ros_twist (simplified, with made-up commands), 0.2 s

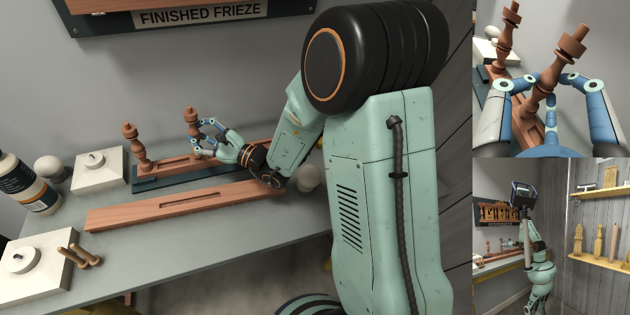R 531 156 122, 75 66 0, 66 -75 1, 34, tips 0 -27 147, 19 10 146, -23 13 146. Base. Head -17 49. Camera 44 188 560, 63 -19 -75, -29 -96 0

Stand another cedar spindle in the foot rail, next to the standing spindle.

twist: {linear: {x: -0.002, y: 0.000, z: -0.026}, angular: {x: 0.00, y: 0.00, z: 0.00}}
gripper: {position: 0.019}
thumb: {thumb_x: 0.000, thumb_y: 0.000, thumb_z: 0.000}
index: {index_x: 0.000, index_y: 0.000, index_z: 0.000}
middle: {middle_x: 0.000, middle_y: 0.000, middle_z: 0.000}
cmd_vel: {linear: {x: 0.000, y: 0.000}, angular: {z: 0.00}}
head: {pan: 0.00, tilt: 0.00}
